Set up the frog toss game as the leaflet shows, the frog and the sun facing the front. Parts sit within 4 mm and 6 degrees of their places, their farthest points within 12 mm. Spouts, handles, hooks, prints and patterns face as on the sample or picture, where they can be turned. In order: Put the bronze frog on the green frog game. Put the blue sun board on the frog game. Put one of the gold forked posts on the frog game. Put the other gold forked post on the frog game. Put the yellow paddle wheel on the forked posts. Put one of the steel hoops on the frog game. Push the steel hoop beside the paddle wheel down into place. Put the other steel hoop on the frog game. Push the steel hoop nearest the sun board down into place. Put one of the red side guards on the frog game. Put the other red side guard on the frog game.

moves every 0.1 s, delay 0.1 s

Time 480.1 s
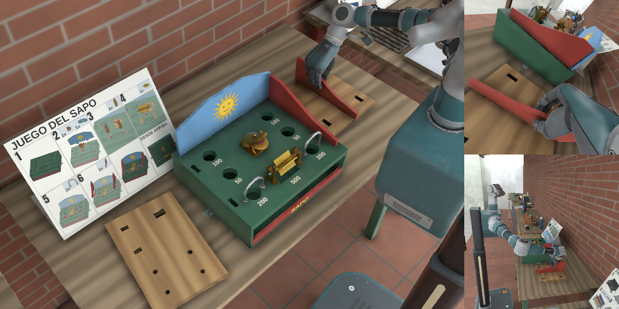C550 R570770553502600501425502434008t515533625i524557626m507556626r490540566l478539559e645698524

Ri500494500m500499499
Rt500508498i500498499m499496498
Rt502520494i499495497m499493496r500500498l501500498
Rt503528489i497491495m499488494r500500497
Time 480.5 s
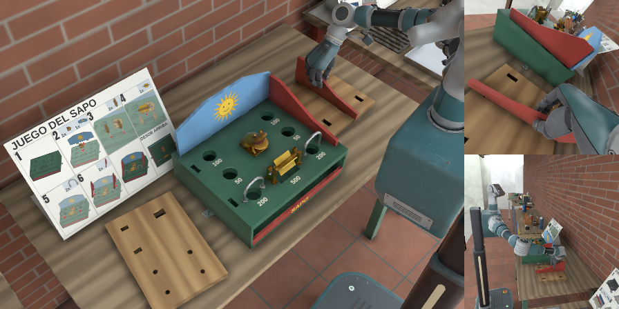C550 R570770553502600501425502434006t515534625i524555626m506554626r490540566l479539559e645698524

Rt503528489i497488495m499487493r500500497l501500497
Ri497488495m498486493r500500497
Rr500500497l501501498
Rr500500497l500501498
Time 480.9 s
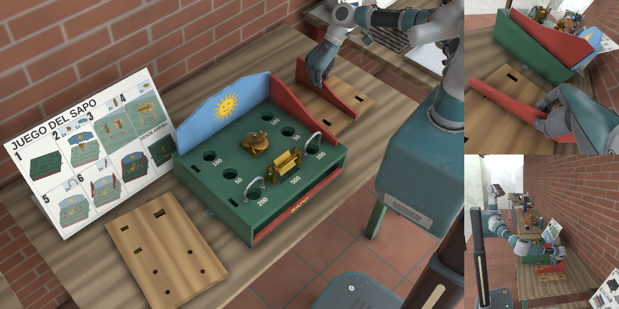C550 R570770553502600501425502433004t515535625i523555625m504554626r490540562l479540555e645698524

Rl501499499
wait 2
Rl501499500
Rm502486492
Rt504526489
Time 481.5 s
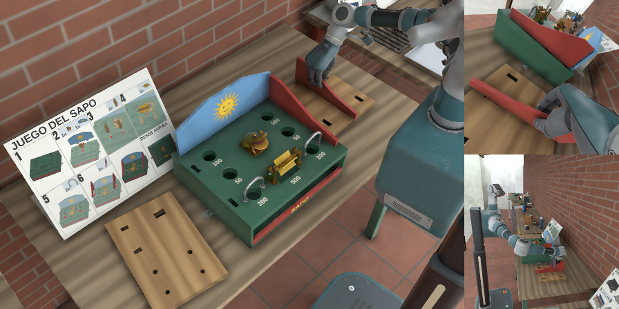C550 R570770553502600501425502433004t515535625i523555625m505554626r490540560l480538554e645698524

hold
hold
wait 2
R500492499
R500483498
